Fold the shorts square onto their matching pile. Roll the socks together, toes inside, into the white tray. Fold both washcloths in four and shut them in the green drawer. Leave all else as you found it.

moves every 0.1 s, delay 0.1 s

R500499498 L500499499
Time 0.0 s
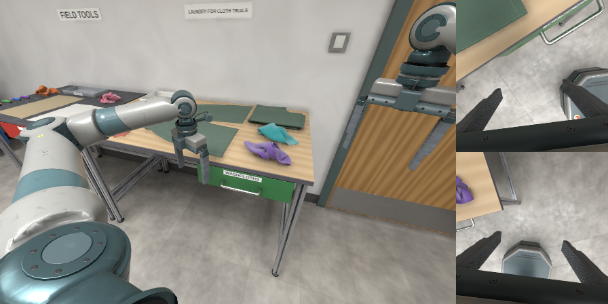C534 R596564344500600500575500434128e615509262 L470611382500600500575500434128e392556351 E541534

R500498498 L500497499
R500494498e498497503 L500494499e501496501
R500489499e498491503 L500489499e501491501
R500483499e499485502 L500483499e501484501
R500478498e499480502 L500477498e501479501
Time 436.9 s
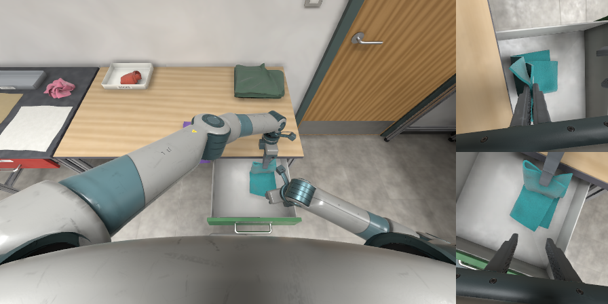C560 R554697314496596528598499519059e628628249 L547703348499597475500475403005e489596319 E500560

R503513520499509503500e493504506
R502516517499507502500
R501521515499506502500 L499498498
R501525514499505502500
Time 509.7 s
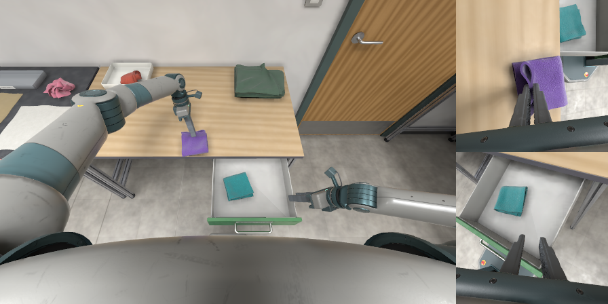C560 R570686305459587526589532533031e661581255 L460689386517594470511468406007e422589333 E500560

L498508503498499500500
L498506502
L498504501499500500500
hold
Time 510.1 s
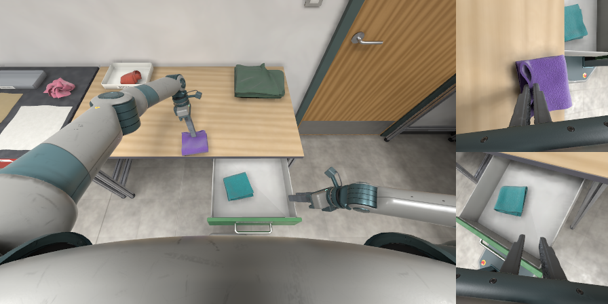C560 R570686305459587526589532533031e661581255 L460691387517593468512466407007e430591333 E500560

L499500498
hold
hold
hold
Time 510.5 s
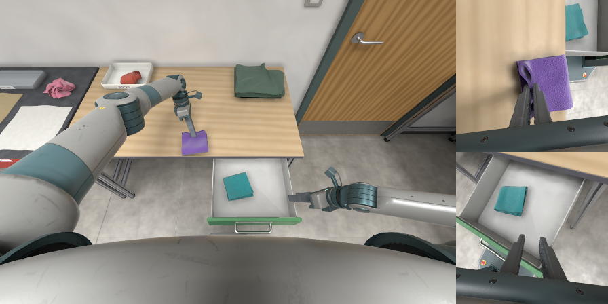C560 R570686305459587526589532533031e661581255 L460692387517593468511466407007e431591333 E500560

hold
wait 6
L499498498500500500508
L499497499
L499497499500500500510
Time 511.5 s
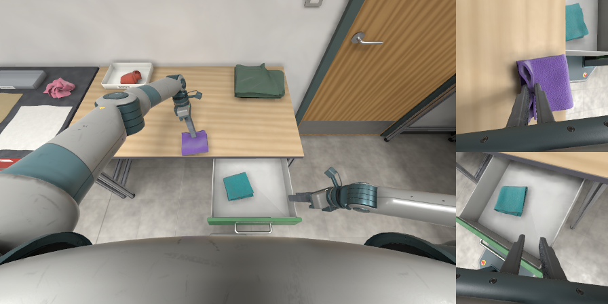C560 R570686305459587526589532533031e661581255 L460691387517593468511466407015e431591333 E500560

L499497500
L499496500
L499495500501500500500
L498492500502500500503
